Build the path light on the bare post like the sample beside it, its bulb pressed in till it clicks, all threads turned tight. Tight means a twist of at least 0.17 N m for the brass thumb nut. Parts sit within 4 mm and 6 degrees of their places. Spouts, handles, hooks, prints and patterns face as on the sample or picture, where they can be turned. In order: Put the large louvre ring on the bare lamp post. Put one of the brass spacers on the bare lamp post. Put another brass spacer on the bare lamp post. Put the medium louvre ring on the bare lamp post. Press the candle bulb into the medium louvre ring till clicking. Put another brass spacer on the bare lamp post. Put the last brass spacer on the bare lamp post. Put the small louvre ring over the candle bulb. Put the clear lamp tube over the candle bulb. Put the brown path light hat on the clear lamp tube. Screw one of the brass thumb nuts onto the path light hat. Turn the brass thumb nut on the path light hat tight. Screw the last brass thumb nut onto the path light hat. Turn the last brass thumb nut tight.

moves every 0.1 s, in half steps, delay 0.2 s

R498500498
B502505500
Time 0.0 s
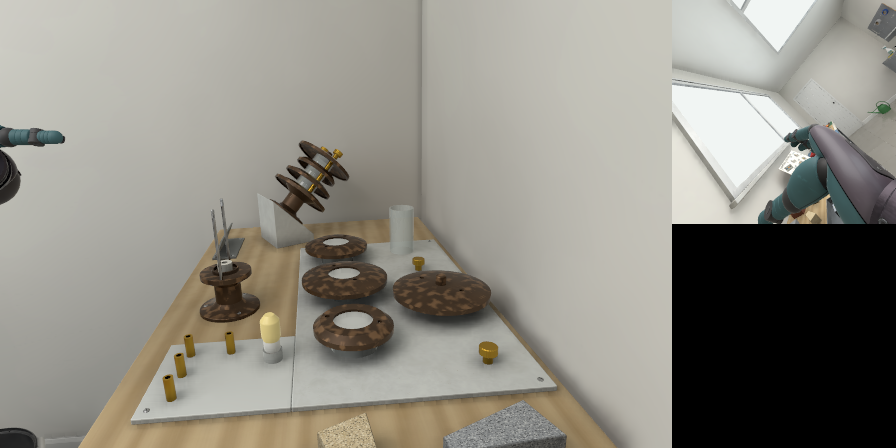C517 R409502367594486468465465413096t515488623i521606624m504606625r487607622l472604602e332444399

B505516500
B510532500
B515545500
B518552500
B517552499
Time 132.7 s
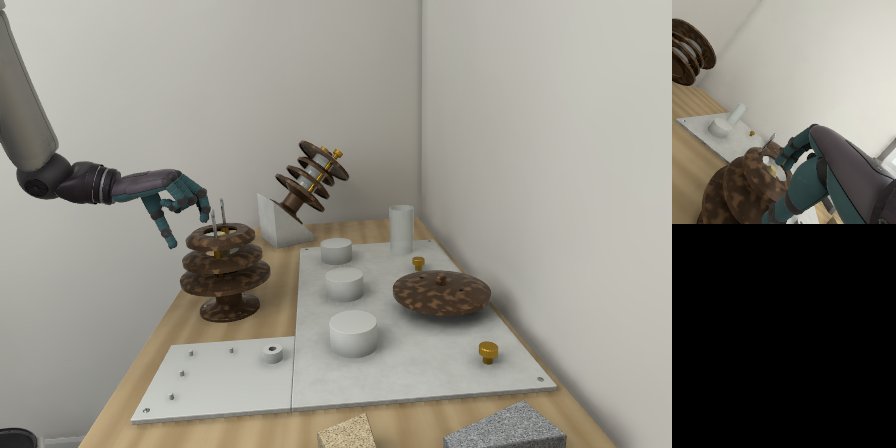C517 R434547436558580510578441518055t510489623i521559626m504559625r490540566l479539560e385439388

R496444498e498446500
R498446498e500448500
R498446498e500448500
R498448498e502450502
R498450498e504452504
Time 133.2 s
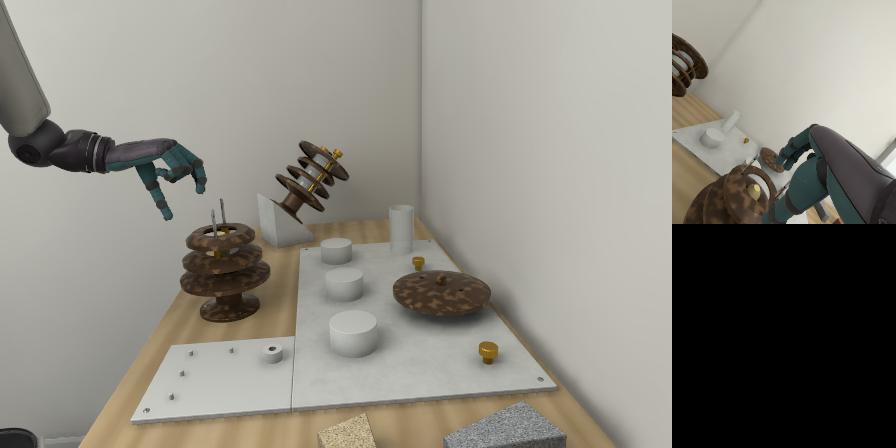C517 R434534436558581510579441518055t510489623i521559626m504559625r490540566l479539560e384427387

R496458500e513458507
R498472498e513472507
hold
R498496498
hold
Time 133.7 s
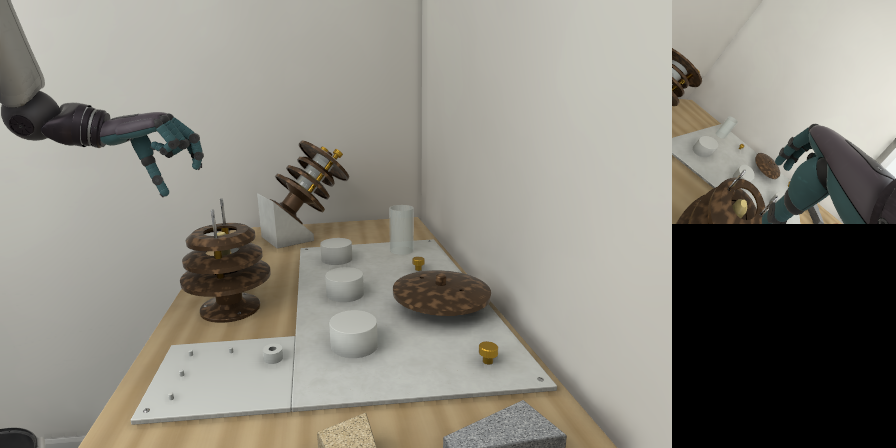C517 R434525436558581511579441518055t510489623i521559626m504559625r490540566l479539560e386419388

hold
hold
hold
B502504500
B505513500
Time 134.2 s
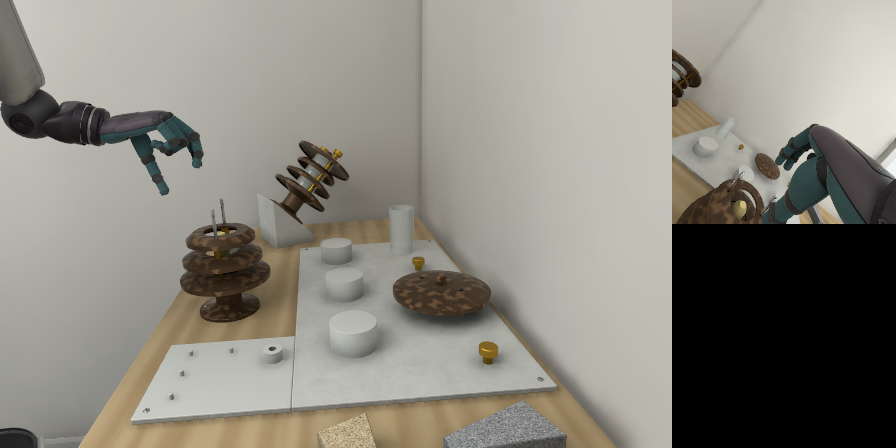C517 R434525436558581511579441518055t510489623i521559626m504559625r490540566l479539560e386419388

B511527500
B516540500
R502502504500500500500 B521551500
B524557500
B525560500
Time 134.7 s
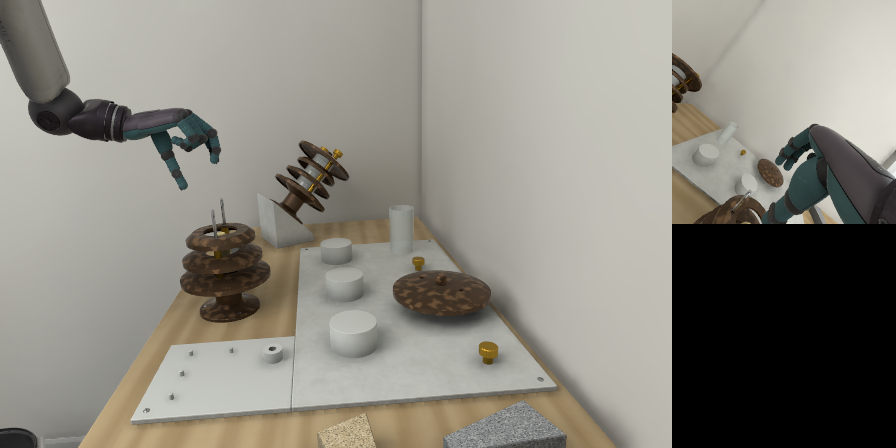C517 R443525448559580511578441518055t510489623i521559626m504559625r490540566l479539560e396419401

B524559500
B522555500
B519547501
B515537501
B510524500
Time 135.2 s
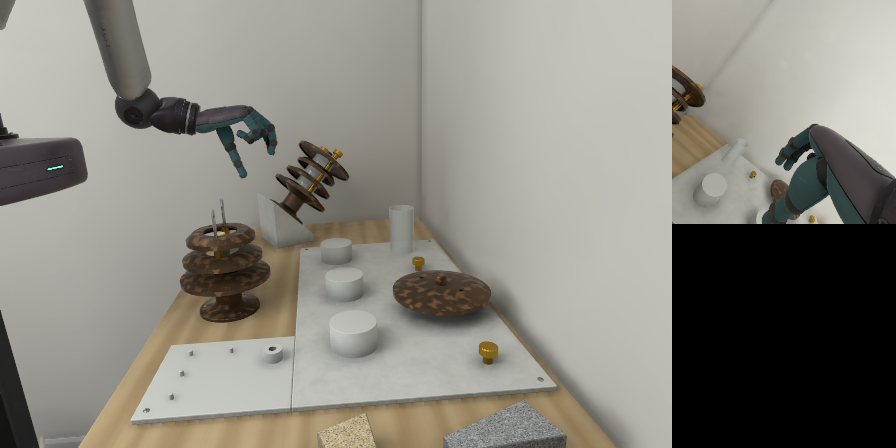C517 R463526473558581511578441518055t510489623i521559626m504559625r490540566l479539560e416419425

R496496496
hold
hold
hold
hold
